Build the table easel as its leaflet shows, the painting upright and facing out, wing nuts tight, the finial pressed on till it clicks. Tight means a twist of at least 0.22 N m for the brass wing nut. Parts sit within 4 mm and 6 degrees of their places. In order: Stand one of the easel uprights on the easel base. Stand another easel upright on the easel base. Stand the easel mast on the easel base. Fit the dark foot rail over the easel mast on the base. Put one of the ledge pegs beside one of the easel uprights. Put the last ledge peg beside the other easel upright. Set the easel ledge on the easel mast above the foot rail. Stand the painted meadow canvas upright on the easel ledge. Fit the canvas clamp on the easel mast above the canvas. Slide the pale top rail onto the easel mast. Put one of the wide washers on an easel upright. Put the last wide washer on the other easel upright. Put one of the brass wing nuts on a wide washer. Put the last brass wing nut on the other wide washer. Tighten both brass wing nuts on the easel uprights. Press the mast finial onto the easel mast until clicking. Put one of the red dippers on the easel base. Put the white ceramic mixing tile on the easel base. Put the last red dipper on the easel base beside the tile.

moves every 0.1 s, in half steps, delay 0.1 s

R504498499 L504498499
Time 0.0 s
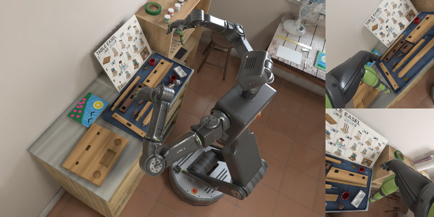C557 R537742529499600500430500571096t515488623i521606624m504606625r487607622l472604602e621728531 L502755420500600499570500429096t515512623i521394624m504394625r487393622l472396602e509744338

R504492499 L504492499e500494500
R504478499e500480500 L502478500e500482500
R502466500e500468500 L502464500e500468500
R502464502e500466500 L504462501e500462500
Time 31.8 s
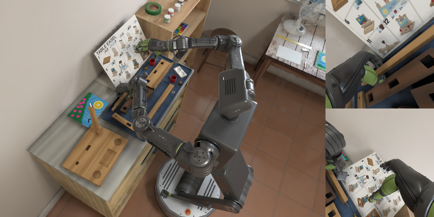C557 R496755504448583520415448493096t515488623i521606624m504606625r487607622l472604602e617733511 L464813468494599487587499452022t515471624i523434625m505433625r490460566l479461560e499757385

Lt502483498i498512497m499512495
Lt502480495i498512496m500512495
Lt503475492i498512496m501512494
Lt502474491
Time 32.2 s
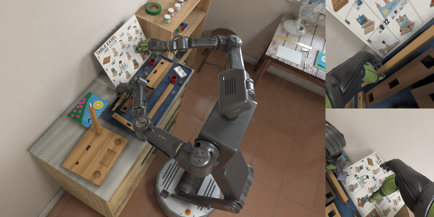C557 R497755504448583520415448493096t515488623i521606624m504606625r487607622l472604602e617733511 L464813468494599487587499452015t516467626i521437624m504438624r490460566l479461560e499757385

Lt502474491
hold
hold
L502486498
L502472498
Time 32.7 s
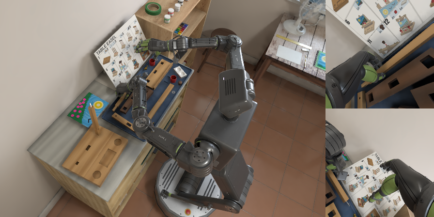C557 R496755504448583520415448493096t515488623i521606624m504606625r487607622l472604602e617733511 L465813468494599487587499452014t516467626i521437624m504438624r490460566l479461560e499756385

L502458498500500502500
L501452496
L501458496e495476505
L502470498e497474504
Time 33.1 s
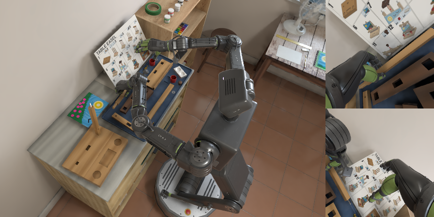C557 R496755504448583520415448493096t515488623i521606624m504606625r487607622l472604602e617733511 L464805467493599487588500452014t516467626i521437624m504439623r490460566l479461560e497752385

L502484498
hold
hold
hold
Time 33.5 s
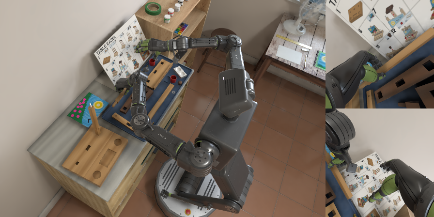C557 R496755504448583520415448493096t515488623i521606624m504606625r487607622l472604602e617733511 L465802468493599487587500452014t516467626i521437624m504439623r490460566l479461560e496750385

L505486475507500495500
L512474450517500492500
L515466429524502487500
L518464419526504484500
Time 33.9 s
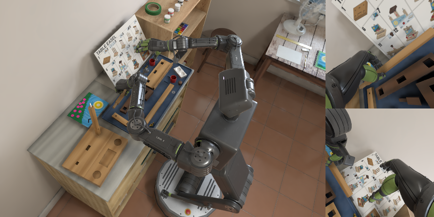C557 R496755505448583520415448493096t515488623i521606624m504606625r487607622l472604602e617733511 L466799462497600495587501451014t516467626i521437624m504439623r490460566l479461560e488752371

L519460415528502482500
L521460415530502482500e468510381
L519460417530504482500
L519460415530504480500
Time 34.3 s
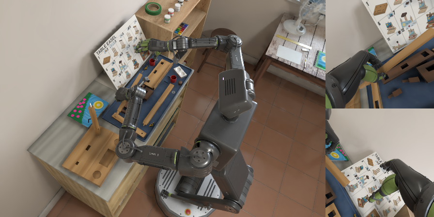C557 R496755504448583520415448493096t515488623i521606624m504606625r487607622l472604602e617733511 L471791444508598517586502450014t516467626i521437624m504439623r490460566l479461560e481755344

L519460413530502480500
L521462413530502482500
L521464417530504482500
L518464421528504482500
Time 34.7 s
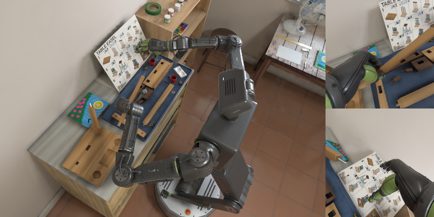C557 R496755504448583520415448493096t515488623i521606624m504606625r487607622l472604602e617733511 L476782427521590538586502448014t516467626i521437624m504439623r490460566l479461560e484757317

R502498498 L515468431524502485500
L515474444521502487500
L511482460515502492500
L507488475509502495500
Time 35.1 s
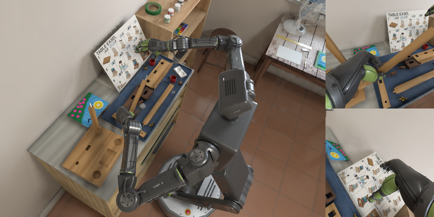C557 R496755504448583520415448493096t515488623i521606624m504606625r487607622l472604602e617733511 L480776414530579553585503447014t516467626i521437624m504439623r490460566l479461560e491755299

hold
hold
hold
L502498498
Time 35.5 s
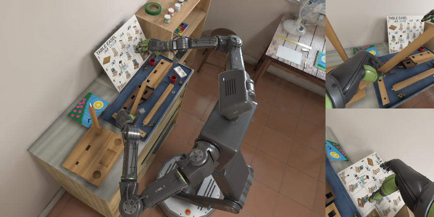C557 R496755504448583520415448493096t515488623i521606624m504606625r487607622l472604602e617733511 L480775412532577555585503447014t516467626i521437624m504439623r490460566l479461560e492755297

B500501500
B500508500
B500520500
B500534501
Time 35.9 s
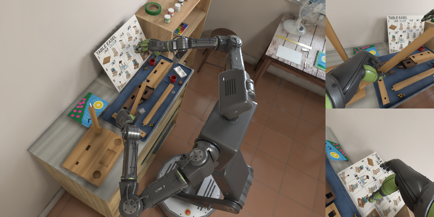C557 R496756503448583520415448493096t515488623i521606624m504606625r487607622l472604602e615733508 L480775411532578554585503447014t516467626i521437624m504439623r490460566l479461560e490755294

B500545501
B500551501
B500553500
B500549500
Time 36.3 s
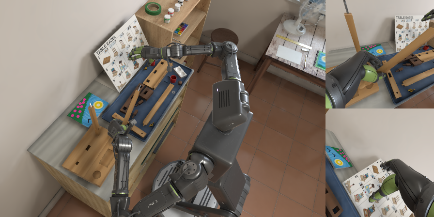C557 R484755483448583520415449492096t515488623i521606624m504606625r487607622l472604602e603733489 L469775391532577555585503447014t516467626i521437624m504439623r490460566l479461560e480755274

L507496507 B500542501
B500531501
B500517500
hold
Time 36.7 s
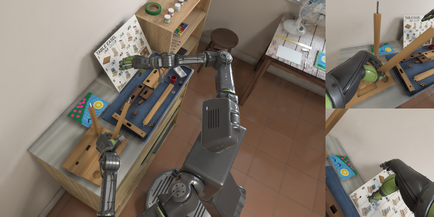C557 R476755469448583520415449492096t515488623i521606624m504606625r487607622l472604602e597733477 L460775376532577555585503447014t516467626i521437624m504439623r490460566l479461560e472755263

hold
hold
hold
hold
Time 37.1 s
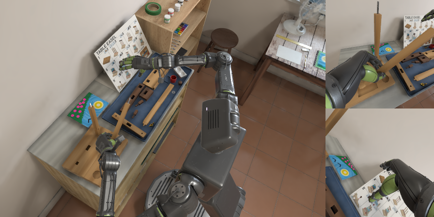C557 R477756471448583520415448493096t515488623i521606624m504606625r487607622l472604602e597733477 L461775378531578555585503447014t516467626i521437624m504439623r490460566l479461560e472755263

hold
hold
hold
hold
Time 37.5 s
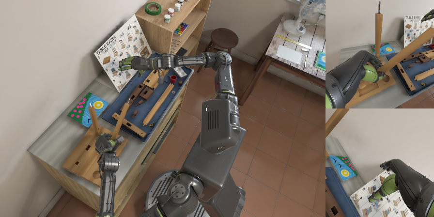C557 R476755469448583520415448492096t515488623i521606624m504606625r487607622l472604602e597733477 L460775377532577555585503447014t516467626i521437624m504439623r490460566l479461560e472755262

R497502474504498501500 L485496492507500495500
R490506443508494501500 L465494480517502492500
R485508419512492498500 L452492470523502489500
R484510407516492498500 L443490467526502484500
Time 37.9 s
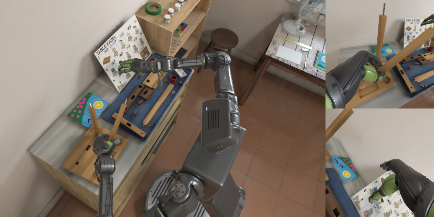C557 R475757462447582522415449488096t515488623i521606624m504606625r487607622l472604602e593734477 L456774375535571561584504447014t516467626i521437624m504439623r490460566l479461560e476754257

R485514403518490498500 L435492466528502482500
R487516401518488496500e439502498 L433494466528502482500
R491520400520488495500e432500493 L433492466530502484500e507514495
R493520400522488495500 L435492468530502484500e509540509
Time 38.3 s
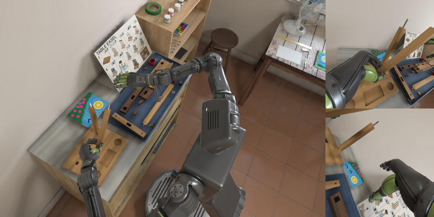C557 R472760441447580529415453474096t515488623i521606624m504606625r487607622l472604602e579735476 L442772368544552573584504446014t516467626i521437624m504439623r490460566l479461560e479755253

R493522400521488493500 L437490468530502484500e507554521
R489526403523486491500 L439496468530504482500
R483530405525488491500 L438492470530504484500
R478532406525488491500 L440494472528504484500
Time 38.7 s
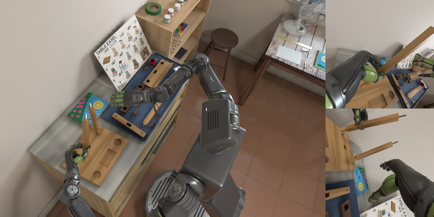C557 R469766419448577538416464459096t515488623i521606624m504606625r487607622l472604602e559736470 L427770360551528581584506446014t516467626i521437624m504439623r490460566l479461560e479767260

R468532413525488493500 L444498473524502485500
R461532418527488492500 L453502478522502487500
R450534426527490492500e408494427 L472514488515502492500e494530545
R439532435526492495500e417492422 L489524495506500497500
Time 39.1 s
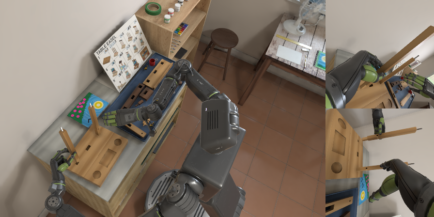C557 R461773400450571549418479446096t515488623i521606624m504606625r487607622l472604602e538736456 L415770354554507584583508445014t516467626i521437624m504439623r490460566l479461560e477774269

R430528443524492497500e427500421 L500524498
R429524453520494499500e442502429 L502516500
R435520464516494500500 L504508501500500500500
R444514475514496500500
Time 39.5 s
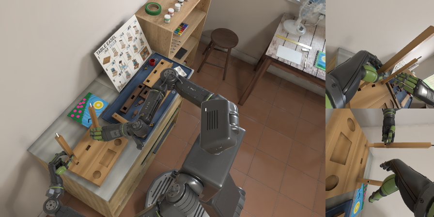C557 R445780388449563558421492440096t515488623i521606624m504606625r487607622l472604602e524736439 L414776354554505584583508446014t516467626i521437624m504439623r490460566l479461560e478776271

R459510483508498501500
R477506491504498501500
R492500497
hold
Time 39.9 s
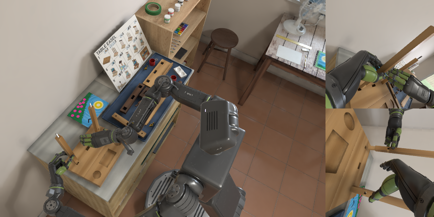C557 R437782384448559562422496438096t515488623i521606624m504606625r487607622l472604602e521737433 L414775354554505584583508445014t516467626i521437624m504439623r490460566l479461560e478776271

hold
R502498502
hold
hold
hold
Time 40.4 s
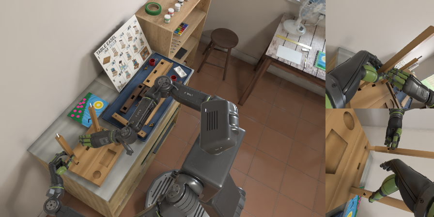C557 R437782384448559561422495438096t515488623i521606624m504606625r487607622l472604602e521737433 L414775354554505584583508446014t516467626i521437624m504439623r490460566l479461560e478776271

hold
L504496501
R504496503 L507496505
R505496505
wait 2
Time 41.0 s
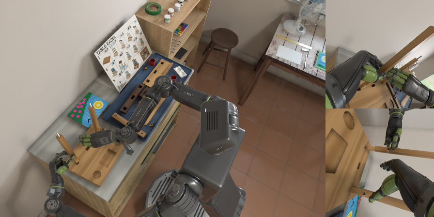C557 R437782385448559561422495438096t515488623i521606624m504606625r487607622l472604602e521737434 L415775355554505584583508445014t516467626i521437624m504439623r490460566l479461560e478776271

L504502501498500502500
L504506501496502503500
L506510503496502503500
L506510503499502504500
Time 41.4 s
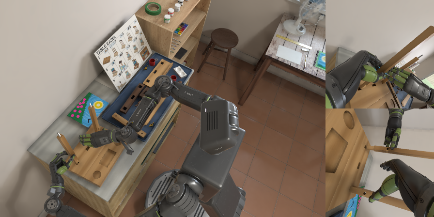C557 R437782385448559561422495438096t515488623i521606624m504606625r487607622l472604602e521737434 L415777355555507583583508445014t516467626i521437624m504439623r490460566l479461560e478776271

L506512501
L504512501
L502508500498500500500
L504508499
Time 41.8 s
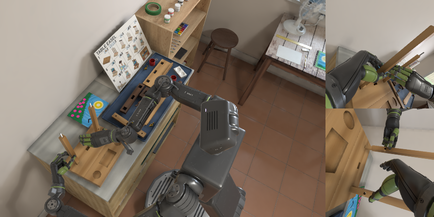C557 R437782385448559561422495438096t515488623i521606624m504606625r487607622l472604602e521737434 L415779355555508583582510444014t517467626i521437624m504439623r490460566l479461560e478777272

hold
hold
L502502502
L502496502
L504492501
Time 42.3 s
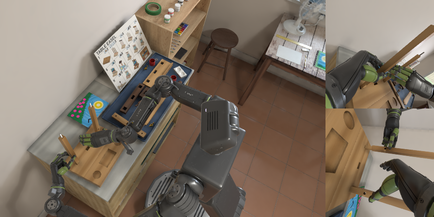C557 R437782385448559561422495438096t515488623i521606624m504606625r487607622l472604602e521737434 L415779355555508583582509444014t517467626i521437624m504439623r490460566l479461560e478777272

L504488501
hold
hold
hold
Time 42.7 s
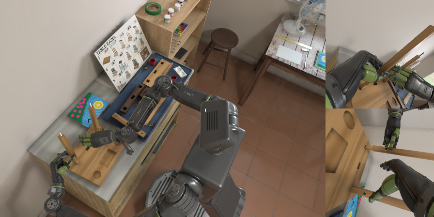C557 R437782385448559561422495438096t515488623i521606624m504606625r487607622l472604602e521737434 L415778355555509583582509444014t517467626i521437624m504439623r490460566l479461560e478777272

hold
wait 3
L504498499500500502500
L504502497
L504508499502500502500
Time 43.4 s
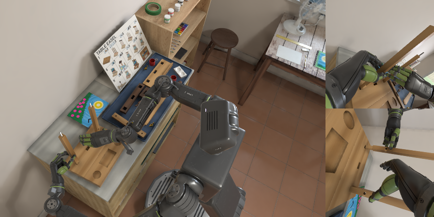C557 R437782385448559561422495438096t515488623i521606624m504606625r487607622l472604602e521737434 L415778355555509583582510444014t517467626i521437624m504439623r490460566l479461560e478777272

L504512501
hold
hold
L504496499
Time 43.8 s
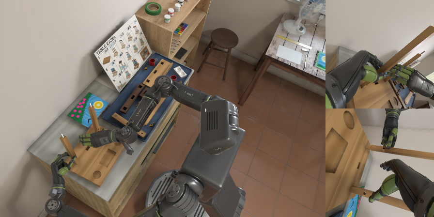C557 R437782385448559561422495438096t515488623i521606624m504606625r487607622l472604602e521737434 L415780355555509583582510444014t517467626i521437624m504439623r490460566l479461560e478778273

hold
L502498500
L502506502
L504514501
L504520501
L504520501
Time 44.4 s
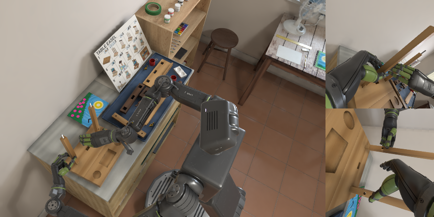C557 R437782385448559561422495438096t515488623i521606624m504606625r487607622l472604602e521737434 L415783355555509583582511444014t517467626i521437624m504439623r490460566l479461560e478779274

L504518501
L502516500
L502512500
L504508501e499496508
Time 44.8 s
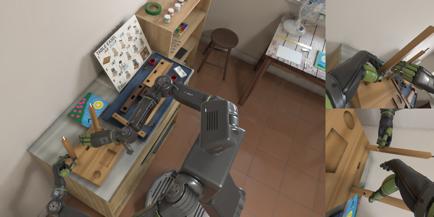C557 R437782385448559561422495438096t515488623i521606624m504606625r487607622l472604602e521737434 L415787355555509583582510444014t517467626i521437624m504439623r490460566l479461560e479781275

hold
hold
hold
hold
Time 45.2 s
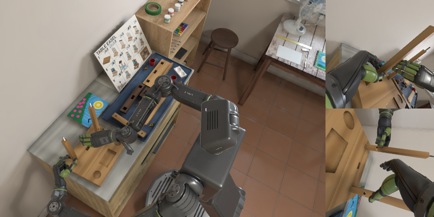C557 R437782385448559561422495438096t515488623i521606624m504606625r487607622l472604602e521737434 L415788355555508583582511444014t517467626i521437624m504439623r490460566l479461560e479780276

Lt500480494i500509497m500508496
L502496500t500493498i500503499m500503499
L497496492t500501500i500499500m500499500
L489496481t500503500i499497500m500497500
L482494470t500504500i499495500m500495500
L477492463t499512498i501490500m501490501
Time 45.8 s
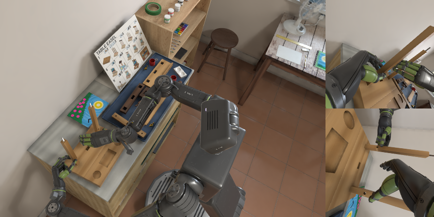C557 R437782385448559561422495438096t515488623i521606624m504606625r487607622l472604602e521737434 L413788352555509583582510444019t517470626i521435625m504437623r490460566l479461560e477778276

L480492468t498508499i502494501m501494502
L487492479t498504499i503500501m502498502
L497496490
L502496498i501502500
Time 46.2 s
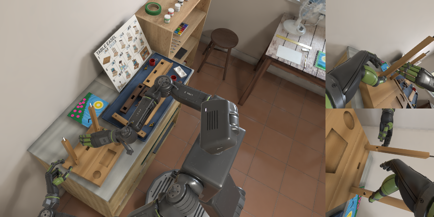C557 R437782385448559561422495438096t515488623i521606624m504606625r487607622l472604602e521737434 L409787345555509583582511444034t515478625i523429626m506430625r490460566l479461560e475776278

Lt500499500
hold
Lm500499500
hold
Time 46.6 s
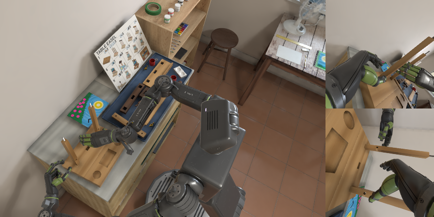C557 R437782385448559561422495438096t515488623i521606624m504606625r487607622l472604602e521737434 L409787345555509583582511444032t515477625i524430626m506430626r490460566l479461560e475776278

hold
hold
hold
Rr500499500
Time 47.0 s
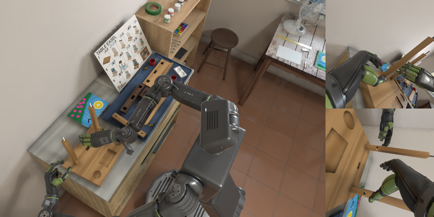C557 R437782385448559561422495438096t515488623i521606624m504606625r487607622l472604602e521737434 L409787345555509583582511444032t515477625i524430626m506429626r490460566l479461560e475776278

Ri501500500m501500500r500482501l500495503
Ri502500500r501452490l503467506
Ri502500500m502500500r502438461l507440489
Rr502458450l507444459
Rr501484463l502473455
